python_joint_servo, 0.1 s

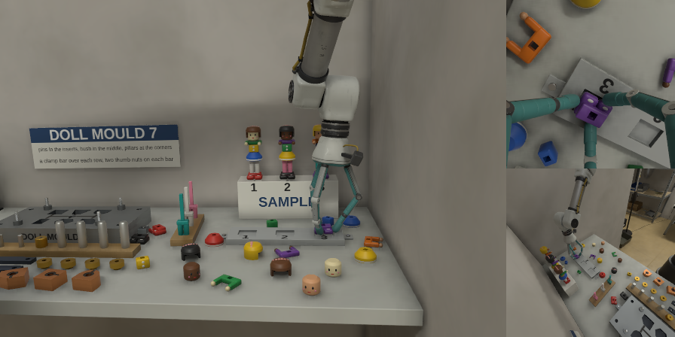R joints 39 87 -85 86 98 -43 -80, 297 -670 27, 2 9 -100, 29 95 10, 31, tips 0 -21 198, 20 12 199, -19 11 200. Torso joints 531. Base. Camera -541 -339 344, 96 -20 -20, -21 -98 -3
arm.servo_j([0.674, 1.525, -1.482, 1.504, 1.718, -0.748, -1.396])
arm.gripper.move(0.031)
arm.move_thumb(0.000, -0.021, 0.198)
arm.move_index(0.020, 0.012, 0.199)
arm.move_middle(-0.019, 0.011, 0.200)
torso.move(0.531)
base.move(0.000, 0.000, 0.000)

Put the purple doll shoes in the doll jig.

arm.servo_j([0.672, 1.523, -1.483, 1.500, 1.719, -0.747, -1.397])
arm.gripper.move(0.032)
arm.move_thumb(0.000, -0.022, 0.198)
arm.move_index(0.021, 0.012, 0.199)
arm.move_middle(-0.020, 0.011, 0.200)
